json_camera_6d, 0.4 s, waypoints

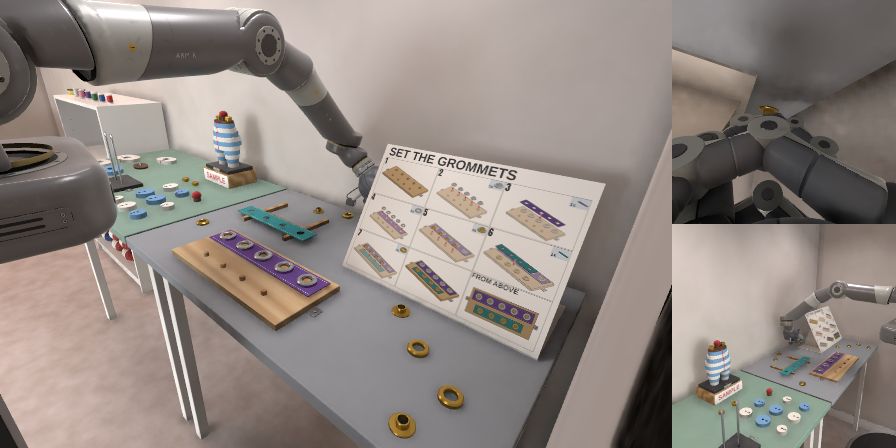R 188 -2 963, 60 80 -1, 39 -28 88, 0, tips 0 -21 167, 30 -49 56, 0 -9 177, -30 -50 54. Camera 435, 1 -91 -41
{"arm": {"position": [0.188, -0.002, 0.963], "rotation": [-0.699, 0.534, 0.476, 0.386, -0.278, 0.880], "gripper": 0.000, "thumb": [0.000, -0.021, 0.167], "index": [0.030, -0.049, 0.056], "middle": [0.000, -0.009, 0.177], "ring": [-0.030, -0.050, 0.054]}}

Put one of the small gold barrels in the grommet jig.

{"arm": {"position": [0.221, 0.012, 0.937], "rotation": [-0.699, 0.534, 0.476, 0.385, -0.280, 0.879], "gripper": 0.000, "thumb": [0.000, -0.006, 0.166], "index": [0.030, -0.015, 0.027], "middle": [0.000, -0.005, 0.029], "ring": [-0.030, -0.012, 0.025]}}
